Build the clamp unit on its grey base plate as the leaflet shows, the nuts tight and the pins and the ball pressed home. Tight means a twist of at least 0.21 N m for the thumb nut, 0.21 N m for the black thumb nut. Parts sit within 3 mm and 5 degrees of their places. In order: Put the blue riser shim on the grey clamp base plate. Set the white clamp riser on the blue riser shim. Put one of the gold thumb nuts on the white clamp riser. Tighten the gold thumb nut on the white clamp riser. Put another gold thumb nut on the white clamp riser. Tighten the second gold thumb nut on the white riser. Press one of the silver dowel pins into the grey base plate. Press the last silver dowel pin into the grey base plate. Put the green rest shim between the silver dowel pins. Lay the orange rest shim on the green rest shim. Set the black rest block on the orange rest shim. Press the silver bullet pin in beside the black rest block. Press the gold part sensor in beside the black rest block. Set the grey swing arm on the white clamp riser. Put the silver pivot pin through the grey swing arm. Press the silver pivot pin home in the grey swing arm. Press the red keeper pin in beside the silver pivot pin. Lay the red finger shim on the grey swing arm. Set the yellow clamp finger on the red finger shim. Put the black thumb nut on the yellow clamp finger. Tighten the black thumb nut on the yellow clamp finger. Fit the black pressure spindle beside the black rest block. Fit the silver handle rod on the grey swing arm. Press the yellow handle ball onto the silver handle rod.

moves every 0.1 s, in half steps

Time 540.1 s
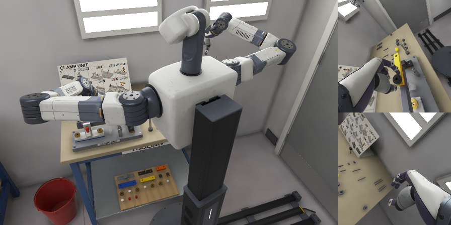C539 R552657584500600501432500573036t515521624i524572625m506572625r490540566l478539559e639630528 L425712509501600500416501446013t502472625i527433625m507456572r490459565l479460559e389637424

Lt514504499i488498500
Lt508496499i494505500
Lt503488498i500512498
Lt501485497i502515497
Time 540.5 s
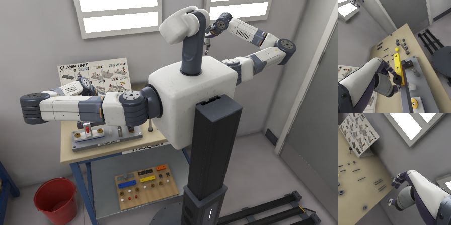C539 R552657584500600501432500573036t515521624i524572625m506572625r490540566l478539559e639630528 L425712509501600500416501446014t516473624i515433625m507456572r490459565l479460559e389637424

Lt497487498i502514497
Lt497487497
Lt496487497i503514496
Lt496486497i504514496
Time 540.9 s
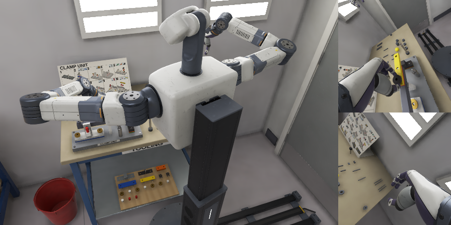C539 R552657584500600501432500573036t515521624i524572625m506572625r490540566l478539559e639630528 L425712509501600500416501446012t513472624i517434626m507456572r490459565l479460559e389637424

Lt496485497i505515496
Lt496484497i505516496
Lt497483498
Lt499483498i501517496
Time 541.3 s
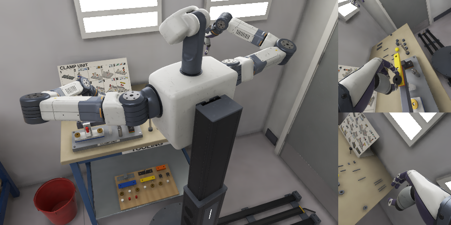C539 R552657584500600501432500573036t515521624i524572625m506572625r490540566l478539559e639630528 L425712509501600500416501446007t504468625i526436626m507456572r490459565l479460559e389637424

Lt501484498i499517495
Lt495499499i503504499
Lt494502499i504500499
Lt495504500
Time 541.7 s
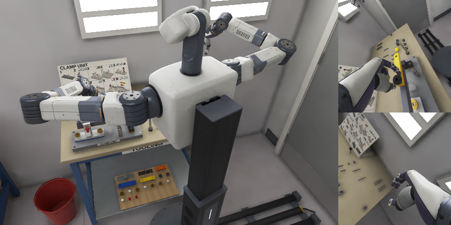C539 R552657584500600501432500573036t515521624i524572625m506572625r490540566l478539559e639630528 L425712509501600500416501446004t497466624i532438626m507456572r490459565l479460559e389637424

Lt501507501i499496500
Lt509509500i491493500
Lt516508500i484492500
Lt516506500i485495500
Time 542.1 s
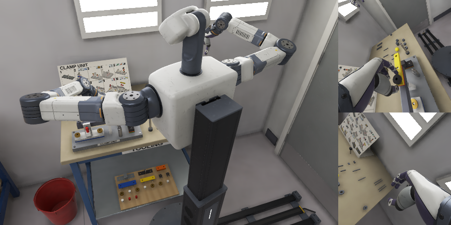C539 R552657584500600501432500573036t515521624i524572625m506572625r490540566l478539559e639630528 L425712509501600500416501446018t509475625i520430626m507456572r490459565l479460559e389637424

Lt511499499i492502499
Lt505491498i498510498
Lt501485497i501515497
Lt497486497i502515497
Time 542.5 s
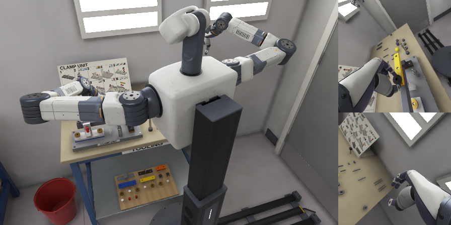C539 R552657584500600501432500573036t515521624i524572625m506572625r490540566l478539559e639630528 L425712509501600500416501446013t516473624i515433625m507456572r490459565l479460559e389637424

hold
Lt497487497i503514497
Lt497486497i504514496
Lt496485497i505515496
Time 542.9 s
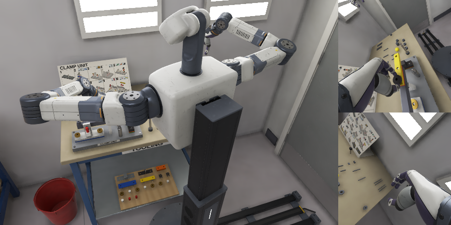C539 R552657584500600501432500573036t515521624i524572625m506572625r490540566l478539559e639630528 L425712509501600500416501446012t511472624i517434626m507456572r490459565l479460559e389637424

Lt496484497i505516496
Lt498483498i505516496
Lt500483498i503517496
Lt502484498
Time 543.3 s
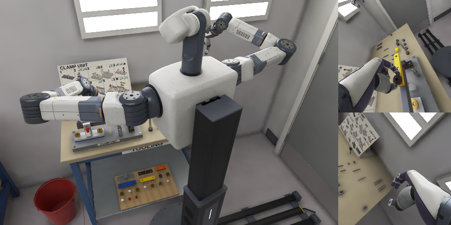C539 R552657584500600501432500573036t515521624i524572625m506572625r490540566l478539559e639630528 L425712510501600500416501446004t502465624i528438626m507456572r490459565l479460559e389637424

Lt496499500i502504499
Lt496502500i503501499
Lt496504500i504499499
Lt499505500i501498500
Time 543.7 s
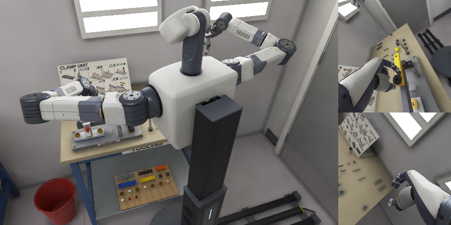C539 R552657584500600501432500573036t515521624i524572625m506572625r490540566l478539559e639630528 L425712509501600500416501446005t497467624i533438625m507456572r490459565l479460559e389637424

Lt506508500i494494500
Lt513509500i486492500
Lt517508500i484494500
Lt513503500i489499500
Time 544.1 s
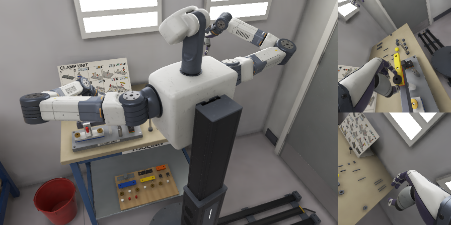C539 R552657584500600501432500573036t515521624i524572625m506572625r490540566l478539559e639630528 L425712509501600500416501446019t512476624i517430626m507456572r490459565l479460559e389637424

Lt507495499i496506499
Lt502487498i500513498
Lt501484497i502515497
Lt497486497i502514497
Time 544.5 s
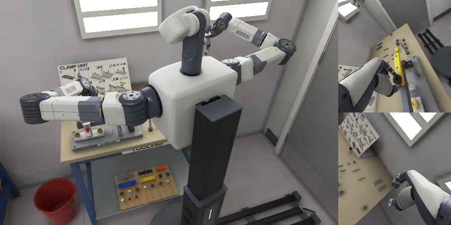C539 R552657584500600501432500573036t515521624i524572625m506572625r490540566l478539559e639630528 L425712509501600500416501446013t515473624i515434626m507456572r490459565l479460559e389637424

hold
Lt496486497i503514496
Lt497486497i505514496
Lt497485497i506515496
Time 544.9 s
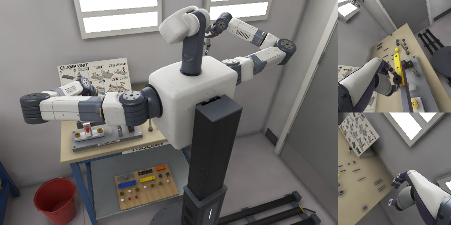C539 R552657584500600501432500573036t515521624i524572625m506572625r490540566l478539559e639630528 L425712510501600500416501446011t509471624i519435626m507456572r490459565l479460559e389637424

Lt498484497i505515496
Lt499484498i503516496
Lt501484499i501517496
hold
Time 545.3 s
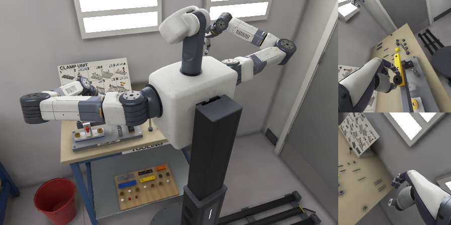C539 R552657584500600501432500573036t515521624i524572625m506572625r490540566l478539559e639630528 L425712510501600500416501446002t501464624i529439626m507456572r490459565l479460559e389637424

Lt497501500i503502499
L498502498t496505500i504499499
Lt497506500i503498499
Lt502508501i497495500
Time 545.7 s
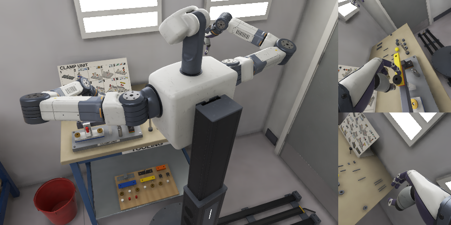C539 R552657584500600501432500573036t515521624i524572625m506572625r490540566l478539559e639630528 L425712509501600500416501446006t497468624i533438625m507456572r490459565l479460559e389637424

L500500500t510509500i489492500
Lt517508500i484492500
Lt515504500i486496500
Lt509498500i493503500
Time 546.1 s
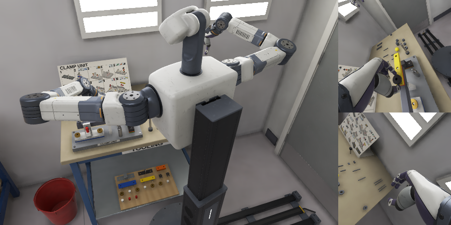C539 R552657584500600501432500573036t515521624i524572625m506572625r490540566l478539559e639630528 L425712509501600500416501446018t514476625i515429625m507456572r490459565l479460559e389638424

Lt504490498i499511498
Lt502485497i502516497
Lt498486497i502514497
Lt497487497
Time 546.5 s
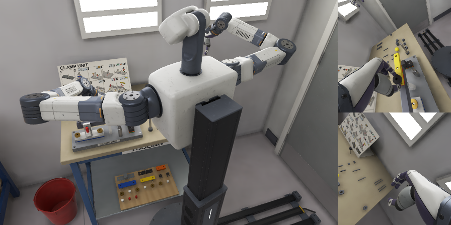C539 R552657584500600501432500573036t515521624i524572625m506572625r490540566l478539559e639630528 L425712509501600500416501446013t515473625i515434625m507456572r490459565l479460559e389638424

Lt496486497i503514497
Li504514496
Lt497484497i505514496
Lt497483497i505515496
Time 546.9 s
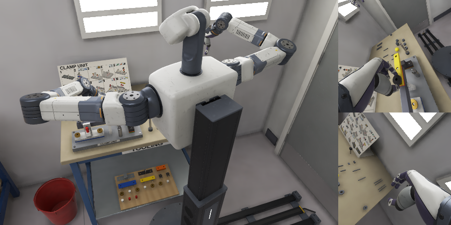C539 R552657584500600501432500573036t515521624i524572625m506572625r490540566l478539559e639630528 L425712509501600500416501446011t508471625i521435626m507456572r490459565l479460559e389638424

Lt498483497i504515496
Lt500483498i502516496
Lt502484498i499516496
Lt496498500i503503500
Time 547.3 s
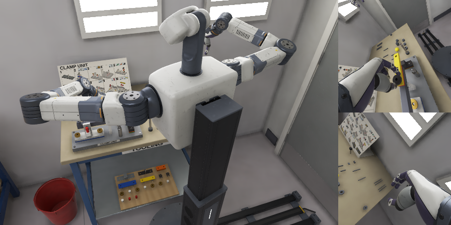C539 R552657584500600501432500573036t515521624i524572625m506572625r490540566l478539559e639630528 L425712509501600500416501446003t501465625i529440626m507456572r490459565l479460559e389637424

Lt494502500i503500500
Lt495503500i504498500
Lt499505500i499496500
Lt508508500i493492499
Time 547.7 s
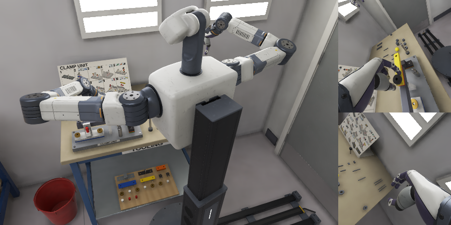C539 R552657584500600501432500573036t515521624i524572625m506572625r490540566l478539559e639630528 L425712509501600500416501446007t497468625i532438626m507456572r490459565l479460559e389637424

Lt515509500i486492500
Lt517507500i485494500
Lt511501499i490500500
Lt505493498i496508498
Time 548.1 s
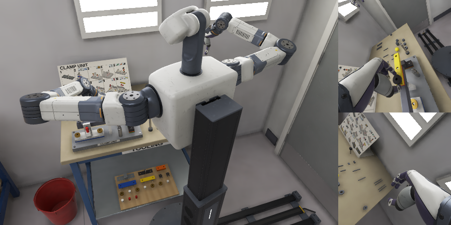C539 R552657584500600501432500573036t515521624i524572625m506572625r490540566l478539559e639630528 L425712509501600500416501446017t515475624i515430626m507456572r490459565l479460559e389637424

Lt502486497i501514497
Lt501485497i502515497
Lt497487497
hold
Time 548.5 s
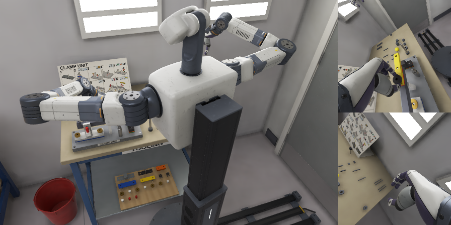C539 R552657584500600501432500573036t515521624i524572625m506572625r490540566l478539559e639630528 L425712509501600500416501446012t514472624i515434626m507456572r490459565l479460559e389637424

Lt496487497i504514496
Lt496486497i505514496
Lt496484498i506515496
Lt497483498i504515496
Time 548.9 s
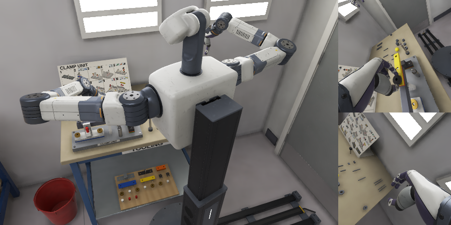C539 R552657584500600501432500573036t515521624i524572625m506572625r490540566l478539559e639630528 L425712509501600500416501446010t509471624i521435626m507456572r490459565l479460559e389637424

Lt498483498i502516496
Lt501483498i500516496
Lt502485498i498516496
Lt495500500i503501500
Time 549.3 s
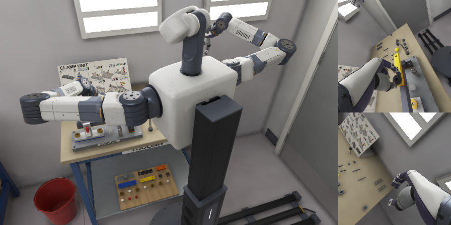C539 R552657584500600501432500573036t515521624i524572625m506572625r490540566l478539559e639630528 L425712509501600500416501446002t501465625i530440626m507456572r490459565l479460559e389637424

Lt494503499i504499499
Lt497505500i502497499
Lt504508500i496494500
Lt512509500i488492500
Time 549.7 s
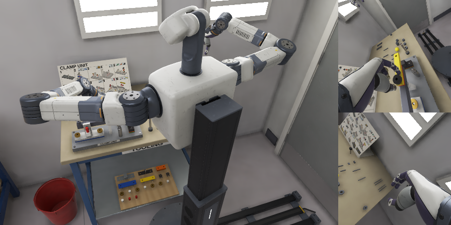C539 R552657584500600501432500573036t515521624i524572625m506572625r490540566l478539559e639630528 L425712509501600500416501446009t498470625i531436625m507456572r490459565l479460559e389638424

Lt517508500i484493500
Lt514504500i488497500
Lt508496499i494504499
Lt503488498i500512498
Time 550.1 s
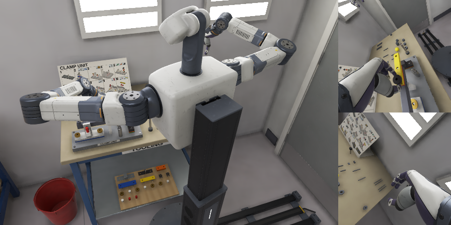C539 R552657584500600501432500573036t515521624i524572625m506572625r490540566l478539559e639630528 L425712509501600500416501446015t516474624i515432625m507456572r490459565l479460559e389638424

Lt501485497i502516497
Lt497487497i502514497
hold
Lt496487497i503514496
Lt496486497i504514496
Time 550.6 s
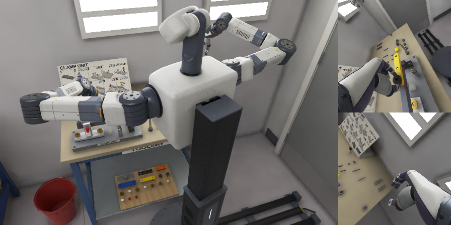C539 R552657584500600501432500573036t515521624i524572625m506572625r490540566l478539559e639630528 L425712509501600500416501446012t514472624i516434626m507456572r490459565l479460559e389638424

Lt495485497i505515496
Lt496483497i505516496
Lt497483498
Lt499483498i501517496
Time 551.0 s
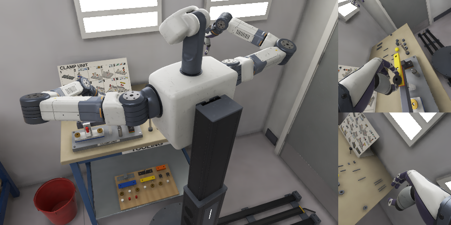C539 R552657584500600501432500573036t515521624i524572625m506572625r490540566l478539559e639630528 L425712509501600500416501446008t505469625i525436626m507456572r490459565l479460559e389637424

Lt502484498i499517496
Lt496499500i504504500
Lt494502500i504500499
Lt495504500i503499499
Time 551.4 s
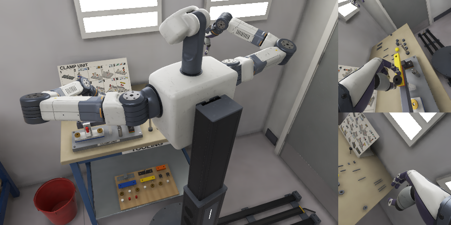C539 R552657584500600501432500573036t515521624i524572625m506572625r490540566l478539559e639630528 L425712509501600500416501446004t499466625i531438626m507456572r490459565l479460559e389637424

Lt500506500i498496499
Lt509508500i491493500
Lt516509500i485492500
Lt516506499i485495500
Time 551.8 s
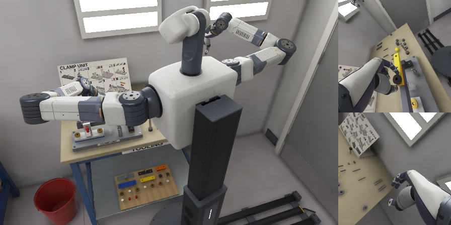C539 R552657584500600501432500573036t515521624i524572625m506572625r490540566l478539559e639630528 L425712509501600500416501446016t506474625i523431626m507456572r490459565l479460559e389638424

Lt510500499i491501499
Lt505491499i498509499
Lt502485498i502515498
Lt498486497i502515497
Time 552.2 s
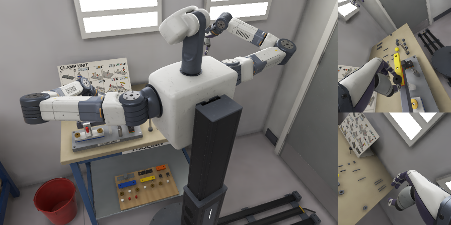C539 R552657584500600501432500573036t515521624i524572625m506572625r490540566l478539559e639630528 L425712509501600500416501446013t515473624i515433626m507456572r490459565l479460559e389637424

hold
Lt497487497i503514496
L500502500t496486497i504515496
Lt496485497i505515496
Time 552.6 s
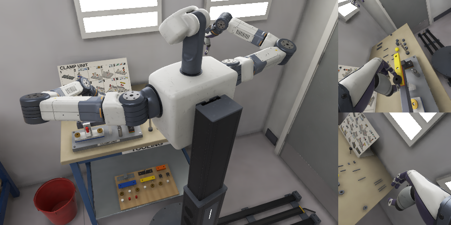C539 R552657584500600501432500573036t515521624i524572625m506572625r490540566l478539559e639630528 L425712509501600500416501446012t512472624i516434626m507456572r490459565l479460559e389638424

Lt497484497i505516496
Lt498483498i504516496
Lt500483498i502517496
Lt502484498i500516496
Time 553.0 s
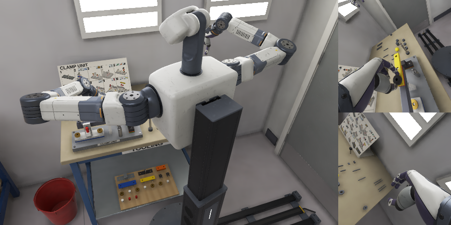C539 R552657584500600501432500573036t515521624i524572625m506572625r490540566l478539559e639630528 L425712510501600500416501446005t502466624i526437626m507456572r490459565l479460559e389638424

Lt497499500i503504499
Lt496502500i504501499
Lt496504500i504499499
Lt499505500i501497499
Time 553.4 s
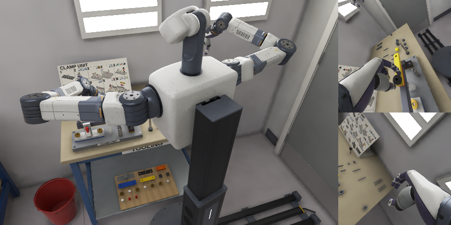C539 R552657584500600501432500573036t515521624i524572625m506572625r490540566l478539559e639630528 L425712509501600500416501446005t497467624i532438625m507456572r490459565l479460559e389638424

Lt506508500i494494500
Lt514509500i487492500
Lt517508500i484494500
Lt513503500i489499500
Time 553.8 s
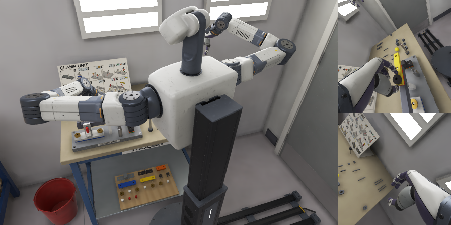C539 R552657584500600501432500573036t515521624i524572625m506572625r490540566l478539559e639630528 L425712509501600500416501446016t507474625i523431625m507456572r490459565l479460559e389638424

Lt506495499i495506499
Lt502487498i500513498
Lt501484497i502515497
Lt497486497i502514497
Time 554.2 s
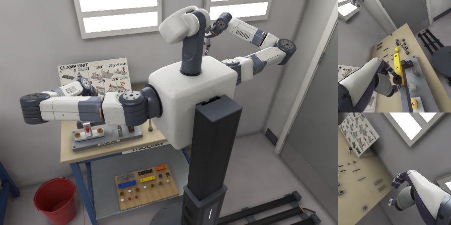C539 R552657584500600501432500573036t515521624i524572625m506572625r490540566l478539559e639630528 L425712509501600500416501446013t515473624i515434625m507456572r490459565l479460559e389638424

Li503514497
Lt497486497i504514497
Lt497486497i505514496
Lt497485497i505515496
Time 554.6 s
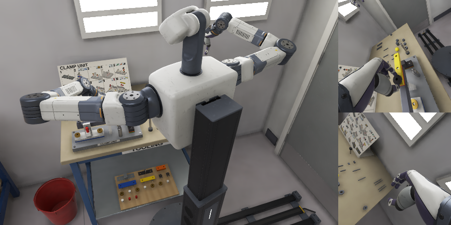C539 R552657584500600501432500573036t515521624i524572625m506572625r490540566l478539559e639630528 L425712510501600500416501446011t510471624i518435626m507456572r490459565l479460559e389638424

Lt498484497i504515495
Lt500484498i503516496
Lt502484499i501516496
Lt503486499i499516496
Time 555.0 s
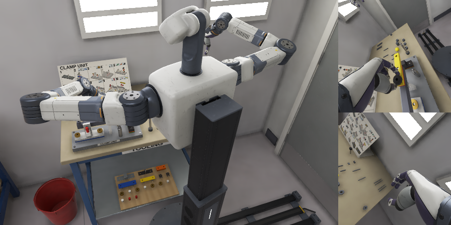C539 R552657584500600501432500573036t515521624i524572625m506572625r490540566l478539559e639630528 L425712510501600500416501446003t502465624i528438626m507456572r490459565l479460559e389638424

Lt497501500i503502499
Lt495504500i504499499
Lt497506501i503498500
Lt502508500i497495500
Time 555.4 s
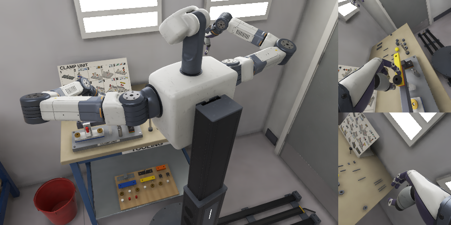C539 R552657584500600501432500573036t515521624i524572625m506572625r490540566l478539559e639630528 L425712509501600500416501446006t496468624i533438625m507456572r490459565l479460559e389638424

Lt511509500i489492500
Lt517508500i484492500
Lt515505500i486496500
Lt509498499i493503499
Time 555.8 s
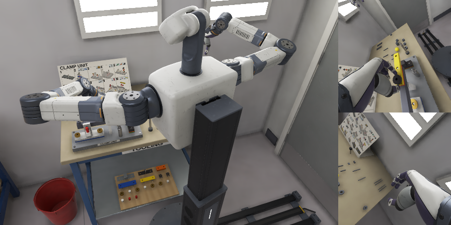C539 R552657584500600501432500573036t515521624i524572625m506572625r490540566l478539559e639630528 L425712509501600500416501446019t513476625i517429626m507456572r490459565l479460559e389638424

Lt504490498i499511498
Lt502485497i502515497
Lt498486497i502514497
Lt497487497
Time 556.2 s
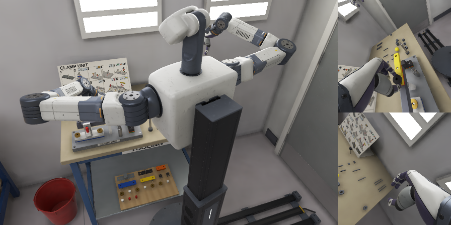C539 R552657584500600501432500573036t515521624i524572625m506572625r490540566l478539559e639630528 L425712509501600500416501446013t516473624i515434625m507456572r490459565l479460559e389638424

Lt496486497i503513497
Lt496485497i504514497
Lt496484497i505514496
Lt497483497i505515496
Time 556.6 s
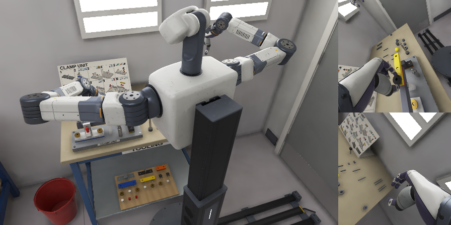C539 R552657584500600501432500573036t515521624i524572625m506572625r490540566l478539559e639630528 L425712509501600500416501446012t510472625i519435626m507456572r490459565l479460559e389638424

Lt498482497i504516496
Lt499482498i502516496
Li499516496
Lt494497499i503503499
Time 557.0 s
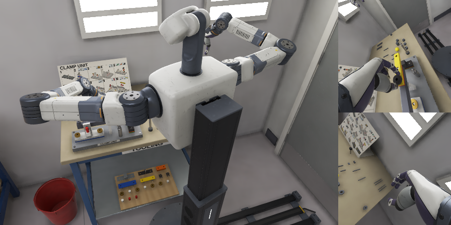C539 R552657584500600501432500573036t515521624i524572625m506572625r490540566l478539559e639630528 L425712509501600500416501446006t504468626i528438626m507456572r490459565l479460559e389637424

Lt492500499i504501499
Lt492501499i504500499
Lt499504500i500497500
Lt508507500i493493500
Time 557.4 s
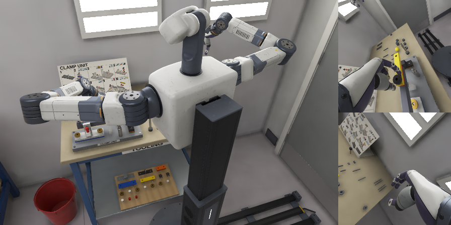C539 R552657584500600501432500573036t515521624i524572625m506572625r490540566l478539559e639630528 L425712509501600500416501446007t496469625i532437625m507456572r490459565l479460559e389638424

Lt515509500i485492500
Lt517507499i485494500
Lt511501499i490500500
Lt506493499i497508499
